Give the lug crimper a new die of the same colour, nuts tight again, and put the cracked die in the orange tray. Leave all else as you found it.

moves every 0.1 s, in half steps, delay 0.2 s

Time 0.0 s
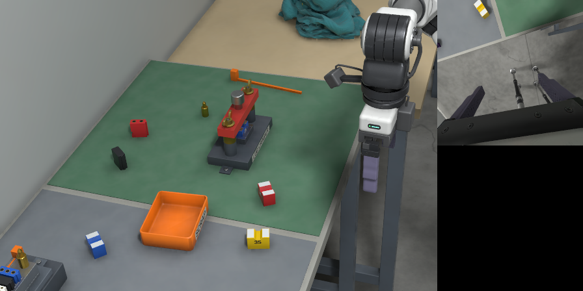C537 R550686478499600500541500591110e588656555

hold
B504502500
B513508500
B527515500
B540523500
B549528500
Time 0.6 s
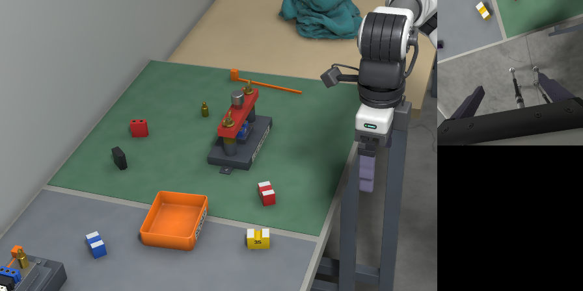C537 R545686477499600500541500591110e582656555

B553531500
B554531500
B551528500
B543524499
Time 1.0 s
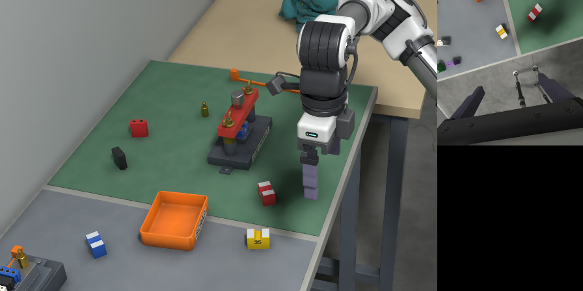C537 R521686475499600500541500591110e558656552

B532518500
B518511500
hold
hold
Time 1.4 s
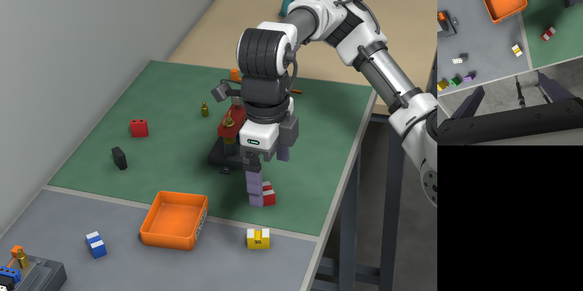C537 R504687473500600500541500591110e542656551

hold
hold
hold
hold
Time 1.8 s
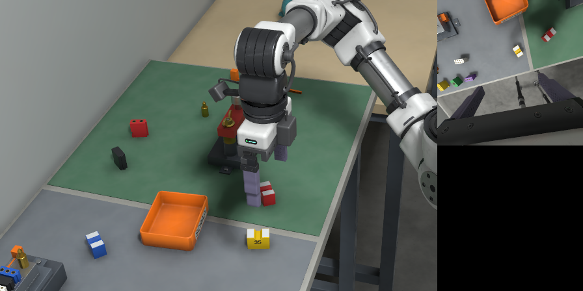C537 R505686474499600500541500591110e543656551

hold
R495500526500516500460
R486500552500530500460
R484500569500538500460
R484500569500538500460
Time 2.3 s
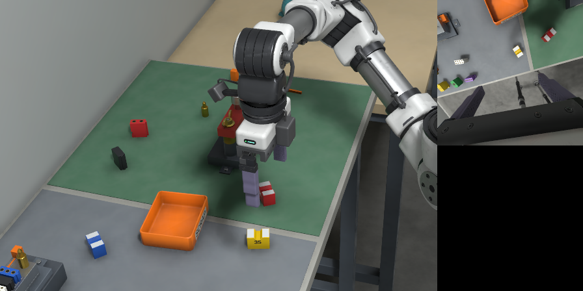C537 R504686477499600500547500588109e546657553

R483500567500540500460
R483500567500540500461
R484500569500540500500
R484500569502538499500
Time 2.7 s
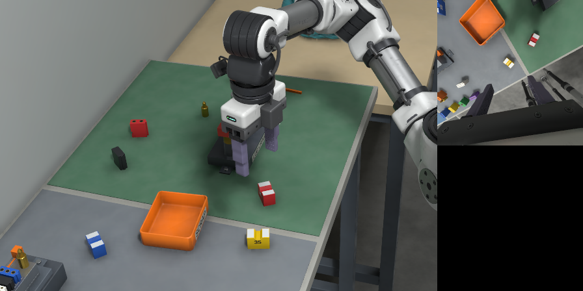C537 R500686491499600500569501572058e555658558

R484500569502538499500
R483500567500538500500e539494509
R484502566500540500500
R484502566501540502500
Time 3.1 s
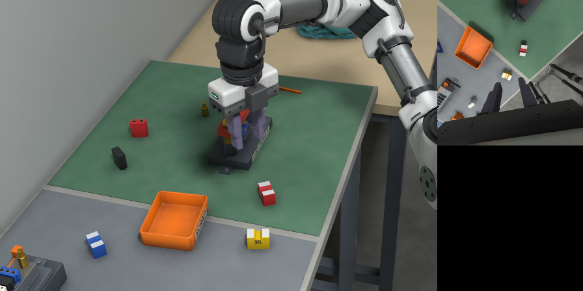C537 R497686505500600500586500551034e562658561

R483504567503540500500
R484504569500538500500
R484506569500538500500
R483508567500538500500
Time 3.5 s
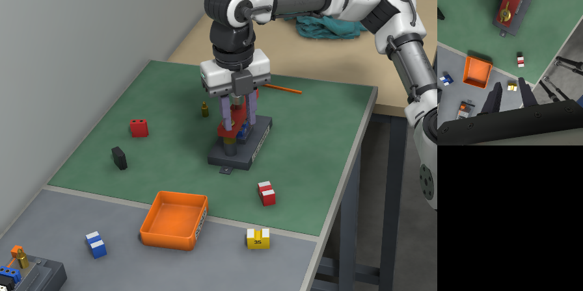C537 R494687518500600500597500525034e568658562

R484510566500540500500
R484510566500540500500
R484512566501538502500
R483514567503538500500
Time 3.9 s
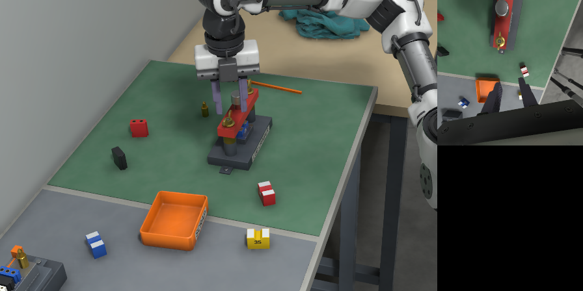C537 R490689532500600499600500497034e571658563

R484516566500538500500
R487514560500536500500
R492510536500522500500
R495504514
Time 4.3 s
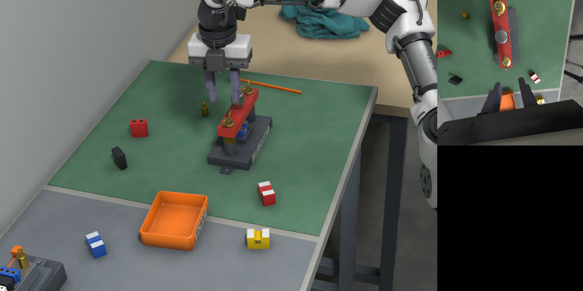C537 R487691546500600499596500470034e573659563

hold
hold
R505526504
R511554504
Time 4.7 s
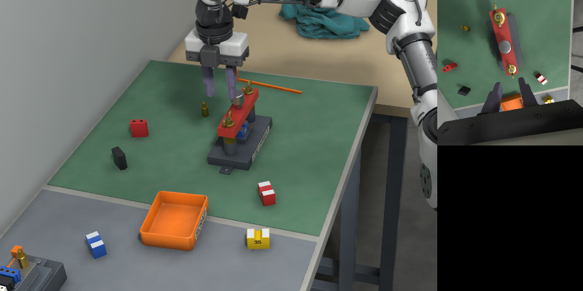C537 R486692549500600500593500464034e572659563

R512572506
R508566504
R504552502
R500534500
